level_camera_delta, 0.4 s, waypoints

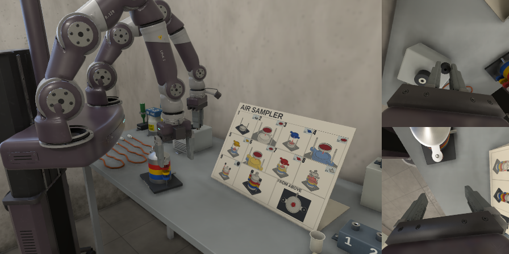R -59 375 825, 0 100 0, 88 0 48, 92. L 19 381 1193, -1 100 0, -47 -1 -88, 24. Base. Camera 523, -1 31 95, 100 3 0

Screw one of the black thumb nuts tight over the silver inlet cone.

R501500500 L501501500500500500495 B465481500
